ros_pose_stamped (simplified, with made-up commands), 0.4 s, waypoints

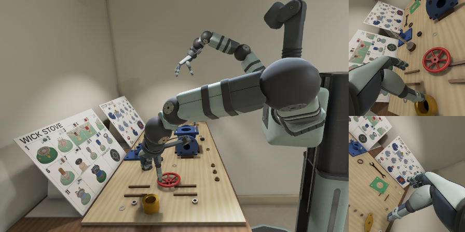R 563 -283 401, 0 -1 -100, 97 22 -1, 81, tips 13 -10 103, 18 89 104, 3 90 105, -11 90 102. L 505 365 103, -1 -1 -100, -77 63 0, 75, tips 13 5 104, 20 -83 105, 5 -84 105, -8 -34 55. Base. Camera 260 821 417, 32 -91 -24, -95 -32 -6
right_pose: {position: {x: 0.5627, y: -0.2829, z: 0.4008}, orientation: {x: 0.623, y: 0.782, z: -0.005, w: 0.002}}
right_gripper: {position: 0.0806}
right_thumb: {thumb_x: 0.0125, thumb_y: -0.0103, thumb_z: 0.1033}
right_index: {index_x: 0.0177, index_y: 0.0890, index_z: 0.1043}
right_middle: {middle_x: 0.0033, middle_y: 0.0896, middle_z: 0.1053}
right_ring: {ring_x: -0.0105, ring_y: 0.0899, ring_z: 0.1022}
left_pose: {position: {x: 0.5054, y: 0.3653, z: 0.1031}, orientation: {x: 0.427, y: -0.904, z: 0.003, w: 0.005}}
left_gripper: {position: 0.0754}
left_thumb: {thumb_x: 0.0128, thumb_y: 0.0046, thumb_z: 0.1044}
left_index: {index_x: 0.0197, index_y: -0.0831, index_z: 0.1055}
left_middle: {middle_x: 0.0054, middle_y: -0.0836, middle_z: 0.1053}
left_ring: {ring_x: -0.0085, ring_y: -0.0338, ring_z: 0.0552}
base: {forward: 0.0000, left: 0.0000, turn_left: 0.000}

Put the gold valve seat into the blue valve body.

right_pose: {position: {x: 0.5628, y: -0.2830, z: 0.4008}, orientation: {x: 0.623, y: 0.782, z: -0.004, w: 0.001}}
left_pose: {position: {x: 0.4982, y: 0.4170, z: 0.0755}, orientation: {x: 0.383, y: -0.924, z: 0.001, w: 0.005}}
left_gripper: {position: 0.0752}
left_thumb: {thumb_x: 0.0128, thumb_y: 0.0047, thumb_z: 0.1043}
left_index: {index_x: 0.0196, index_y: -0.0831, index_z: 0.1055}
left_middle: {middle_x: 0.0054, middle_y: -0.0836, middle_z: 0.1052}
left_ring: {ring_x: -0.0085, ring_y: -0.0345, ring_z: 0.0557}
base: {forward: -0.0001, left: 0.0001, turn_left: 0.000}
